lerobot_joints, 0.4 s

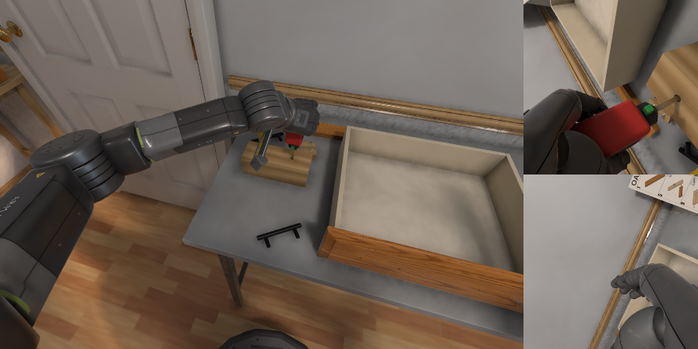R joints -11 31 83 137 93 -81 96, 270 -435 386, 74 66 11, 65 -67 -35, 96, tips 15 -12 123, 21 106 124, 4 106 125, -13 107 122, -28 104 102. L joints 75 19 -76 90 -139 54 144, 606 -30 172, 80 16 -58, -3 97 22, 15, tips 21 -33 124, 25 -76 126, 5 -51 113, -10 -39 103, -22 -43 101. Torso joints 297. Base. Head 5 48. Camera 88 5 583, 64 6 -77, 9 -100 0
{"right_j1.pos": -11.2, "right_j2.pos": 30.6, "right_j3.pos": 82.9, "right_j4.pos": 137.4, "right_j5.pos": 93.2, "right_j6.pos": -80.6, "right_j7.pos": 96.3, "right_grip.pos": 100, "right_thumb_x.pos": 14.9, "right_thumb_y.pos": -12.1, "right_thumb_z.pos": 123.1, "right_index_x.pos": 21.1, "right_index_y.pos": 105.6, "right_index_z.pos": 124.2, "right_middle_x.pos": 3.9, "right_middle_y.pos": 106.3, "right_middle_z.pos": 125.3, "right_ring_x.pos": -12.5, "right_ring_y.pos": 106.7, "right_ring_z.pos": 121.6, "right_little_x.pos": -28.1, "right_little_y.pos": 104.4, "right_little_z.pos": 102.2, "left_j1.pos": 74.9, "left_j2.pos": 19.0, "left_j3.pos": -76.4, "left_j4.pos": 89.7, "left_j5.pos": -138.9, "left_j6.pos": 53.6, "left_j7.pos": 143.8, "left_grip.pos": 16, "left_thumb_x.pos": 21.0, "left_thumb_y.pos": -33.0, "left_thumb_z.pos": 123.6, "left_index_x.pos": 25.1, "left_index_y.pos": -76.0, "left_index_z.pos": 126.0, "left_middle_x.pos": 5.0, "left_middle_y.pos": -50.9, "left_middle_z.pos": 112.8, "left_ring_x.pos": -10.3, "left_ring_y.pos": -38.8, "left_ring_z.pos": 103.0, "left_little_x.pos": -22.3, "left_little_y.pos": -42.6, "left_little_z.pos": 101.0, "t1.pos": 297.2, "forward.pos": 0.0, "left.pos": 0.0, "turn_left.pos": 0.0, "pan.pos": 5.0, "tilt.pos": 48.0}

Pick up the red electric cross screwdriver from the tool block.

{"right_j1.pos": -11.2, "right_j2.pos": 30.7, "right_j3.pos": 83.0, "right_j4.pos": 137.4, "right_j5.pos": 93.3, "right_j6.pos": -80.6, "right_j7.pos": 96.4, "right_grip.pos": 100, "right_thumb_x.pos": 14.9, "right_thumb_y.pos": -12.0, "right_thumb_z.pos": 123.1, "right_index_x.pos": 21.1, "right_index_y.pos": 105.6, "right_index_z.pos": 124.3, "right_middle_x.pos": 3.9, "right_middle_y.pos": 106.3, "right_middle_z.pos": 125.3, "right_ring_x.pos": -12.6, "right_ring_y.pos": 106.7, "right_ring_z.pos": 121.6, "right_little_x.pos": -28.2, "right_little_y.pos": 104.3, "right_little_z.pos": 102.2, "left_j1.pos": 80.7, "left_j2.pos": 19.0, "left_j3.pos": -74.5, "left_j4.pos": 90.7, "left_j5.pos": -132.7, "left_j6.pos": 57.7, "left_j7.pos": 142.9, "left_grip.pos": 1, "left_thumb_x.pos": 18.5, "left_thumb_y.pos": -59.2, "left_thumb_z.pos": 112.7, "left_index_x.pos": 23.4, "left_index_y.pos": -63.5, "left_index_z.pos": 124.8, "left_middle_x.pos": 5.1, "left_middle_y.pos": -42.9, "left_middle_z.pos": 106.9, "left_ring_x.pos": -10.2, "left_ring_y.pos": -31.6, "left_ring_z.pos": 94.6, "left_little_x.pos": -20.1, "left_little_y.pos": -39.2, "left_little_z.pos": 99.2, "t1.pos": 296.6, "forward.pos": -0.1, "left.pos": 0.0, "turn_left.pos": 0.0, "pan.pos": 4.9, "tilt.pos": 48.0}
